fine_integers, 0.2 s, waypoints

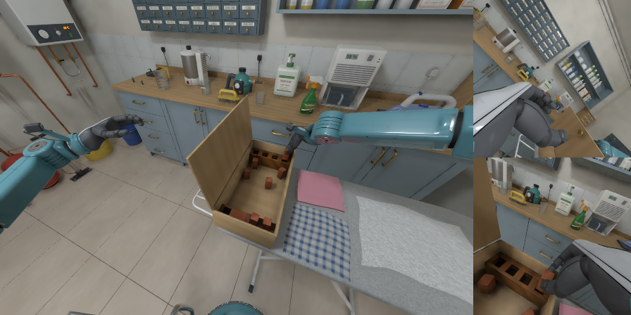R 632 -146 1000, 10 33 -94, 96 -28 0, 8, tips 15 31 124, 15 63 125, 6 44 63. L 509 356 1147, -3 -99 13, -100 3 0, 47, tips 15 -16 124, 21 -78 126, 4 -78 125. Base. Head 6 43. Camera 141 8 1396, 73 7 -68, 10 -99 0
63173,-14594,99957,-23226,-17427,-4173,788,1513,3079,12409,1521,6300,12509,633,4435,6280,50935,35615,114732,10945,-11261,12489,4667,1547,-1597,12411,2096,-7775,12552,418,-7752,12535,0,0,0,1007,7516

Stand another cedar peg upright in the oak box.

62999,-14659,99326,-23595,-17628,-4661,0,1528,4064,12100,1717,5410,12259,631,4442,6279,50943,35599,114737,10847,-11121,12528,4753,1553,-1562,12409,2092,-7836,12507,422,-7745,12539,-8,-19,-2,933,7527
